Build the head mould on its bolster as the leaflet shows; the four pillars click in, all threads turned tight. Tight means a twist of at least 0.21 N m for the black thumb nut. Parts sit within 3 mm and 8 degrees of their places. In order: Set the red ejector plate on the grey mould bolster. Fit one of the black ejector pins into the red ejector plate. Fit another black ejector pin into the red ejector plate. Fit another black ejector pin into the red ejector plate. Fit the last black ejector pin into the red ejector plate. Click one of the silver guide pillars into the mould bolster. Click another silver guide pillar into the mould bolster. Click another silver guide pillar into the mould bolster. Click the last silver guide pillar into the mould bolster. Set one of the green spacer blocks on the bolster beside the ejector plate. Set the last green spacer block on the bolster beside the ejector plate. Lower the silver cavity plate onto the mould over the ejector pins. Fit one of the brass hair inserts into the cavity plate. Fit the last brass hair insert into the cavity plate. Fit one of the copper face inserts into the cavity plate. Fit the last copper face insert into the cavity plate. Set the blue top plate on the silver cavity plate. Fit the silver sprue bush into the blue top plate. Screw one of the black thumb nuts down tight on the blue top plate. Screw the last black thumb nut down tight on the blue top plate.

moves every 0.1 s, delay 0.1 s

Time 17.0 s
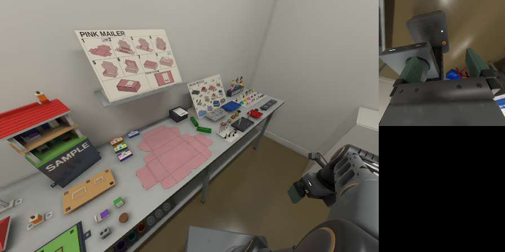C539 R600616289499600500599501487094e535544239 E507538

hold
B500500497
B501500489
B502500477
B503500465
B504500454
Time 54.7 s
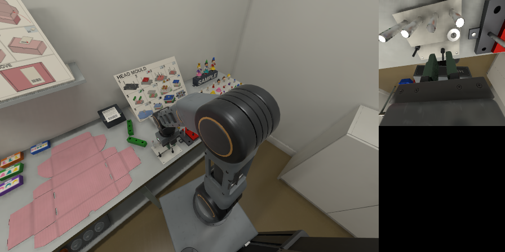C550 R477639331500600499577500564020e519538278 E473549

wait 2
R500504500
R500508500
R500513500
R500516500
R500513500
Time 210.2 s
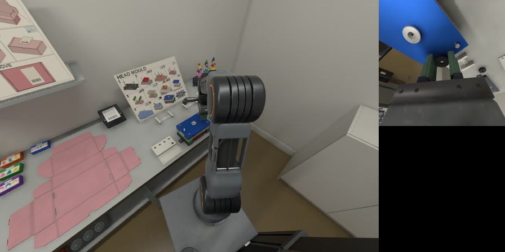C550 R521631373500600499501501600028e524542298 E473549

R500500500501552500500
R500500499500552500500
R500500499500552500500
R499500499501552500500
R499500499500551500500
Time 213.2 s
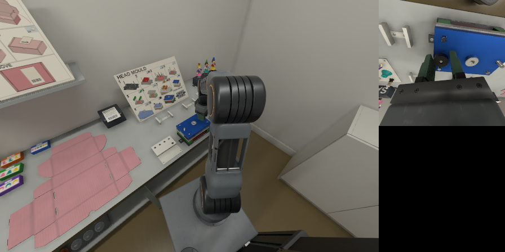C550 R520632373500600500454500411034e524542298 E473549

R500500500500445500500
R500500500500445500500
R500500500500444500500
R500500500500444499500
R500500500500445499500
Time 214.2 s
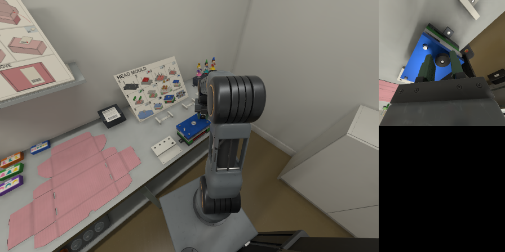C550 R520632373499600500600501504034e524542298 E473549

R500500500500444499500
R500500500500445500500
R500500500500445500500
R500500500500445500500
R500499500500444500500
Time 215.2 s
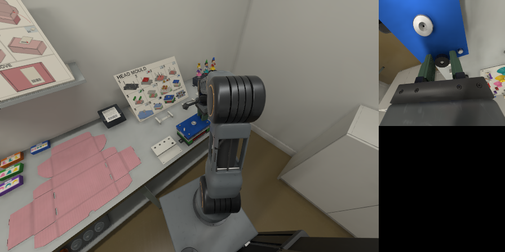C550 R520632373500600500448500585034e524542298 E473549

R500500500500468500500
R500500500500488500500
hold
R500500500500500500466
hold
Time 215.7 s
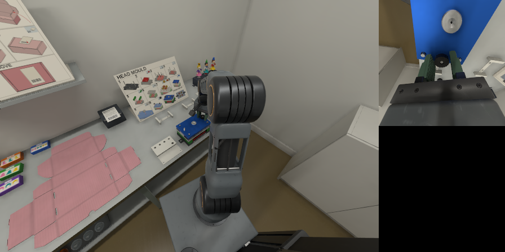C550 R520632373500600500413500549034e524542298 E473549

hold
hold
hold
hold
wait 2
R500500501500523500500
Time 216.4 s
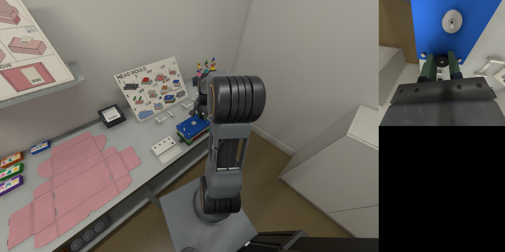C550 R520632373500600499413500549027e524542298 E473549

R500500501500547500500
R500500501500556500500
R500500500500555500500
R500500500501555500500
R500500500500556500500
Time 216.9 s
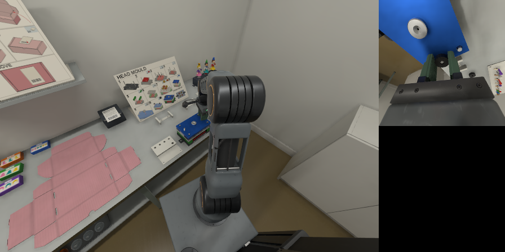C550 R520632373500600499480501598027e524542298 E473549

R500500500500556500500
R500500500500556500500
R500500499500555501500
R500500499501555500500
R500500499500556500500
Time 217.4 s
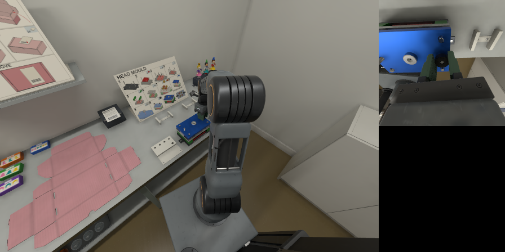C550 R520632373499600500575501567027e524542298 E473549

R500500499500556500500
R499500499500556500500
R499500499500556500500
R499500499500555500500
R499500499500555500500
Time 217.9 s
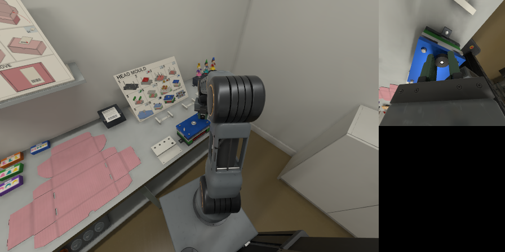C550 R521632373500600500595500468027e524542298 E473549

R499500499500556500500
R499500499500556500500
R498500499500555500500
R498500499500556500500
R498500499500556501500
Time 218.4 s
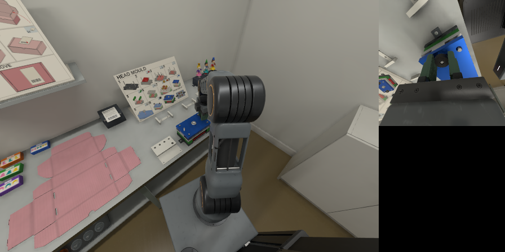C550 R521632373500600499521499402027e524542298 E473549

R498500499500555501500
R498500500500556500500
R498500500500556500500
R498500500501556500500
R498500500501551500510
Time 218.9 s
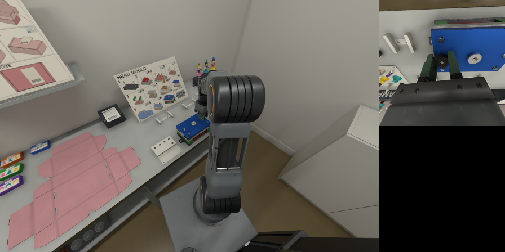C550 R521632373500600499426499433027e524542298 E473549

R498500500501532500507
R498500501501512500500
hold
hold
hold
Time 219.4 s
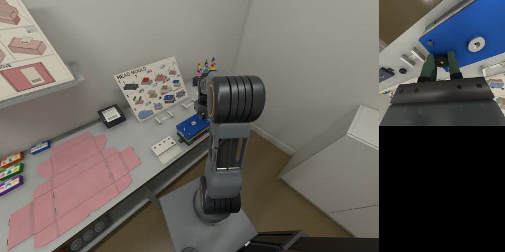C550 R521632373500600499406500467027e524542298 E473549

hold
R500500500
R501500500500496500500
R500500500500477500500
R500500500500456500500
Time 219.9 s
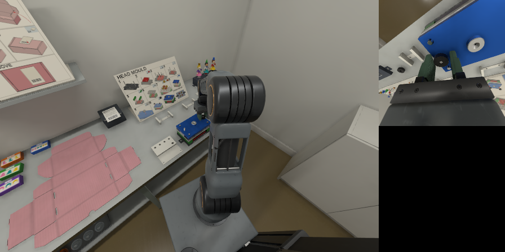C550 R520632373500600500408500461034e524542298 E473549

R500500500500446500500
R500500500500445500500
R500500500500444500500
R500500500500444500500
R500500500500445500500
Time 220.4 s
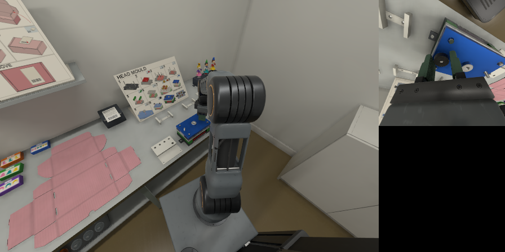C550 R520632373499600500484500401034e524542298 E473549

R500500500500445500500
R500500500500445499500
R500500500500444499500
R500500500500444500500
R500500500499445500500
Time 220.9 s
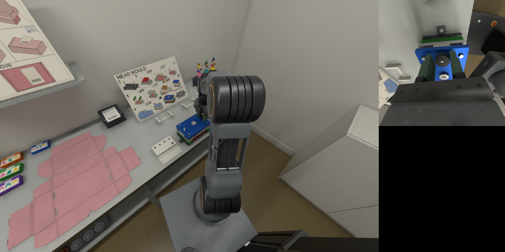C550 R520632373500600500577500436034e524542298 E473549

R500500500500445500500
R500500500500444500500
R501499500500444500500
R500500500500444499500
R500500500500445499500
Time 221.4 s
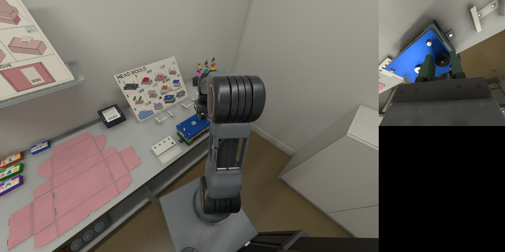C550 R521632373499600500594501535034e524542298 E473549

R500500500500445500500
R500500500500444500500
R500500500500444500500
R500500500500445500500
R500500500500445500500
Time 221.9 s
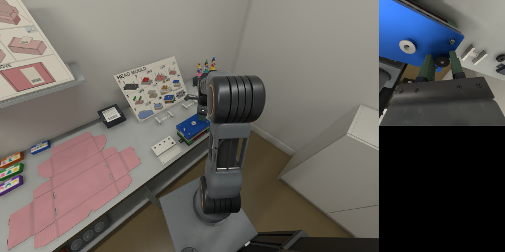C550 R520632373500600500517500598034e524542298 E473549

R500500500500444500500
R500500500500445500500
R500500500500445500500
R500500500500448500500
R500500500500468500500
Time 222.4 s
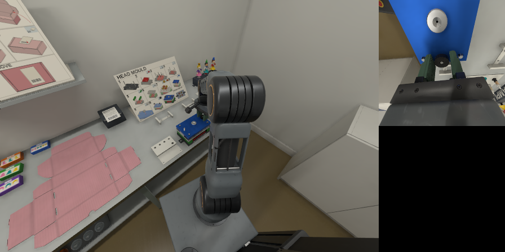C550 R520632373499600499424500565034e524542298 E473549

R500500500500488500500
hold
R500499500500500500466
hold
R500500500
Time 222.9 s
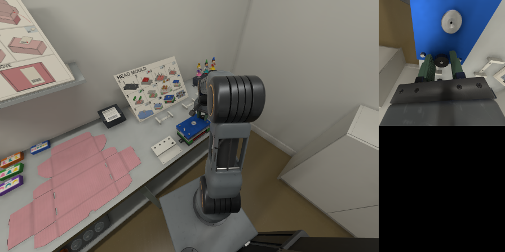C550 R520632373499600499413500549034e524542298 E473549

hold
hold
hold
hold
hold
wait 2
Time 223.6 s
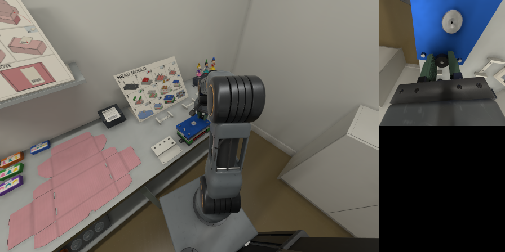C550 R520632373500600499413500549027e524542298 E473549

R500500501501523500500
R500500501501547500500
R500500501500555500500
R500500500500556500500
R500500500501555500500
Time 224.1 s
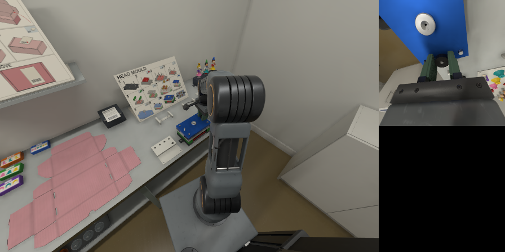C550 R520632373500600499461501592027e524542298 E473549

R500500500500555500500
R500500500500555500500
R500500500500556500500
R500500499500556500500
R500500499500556500500
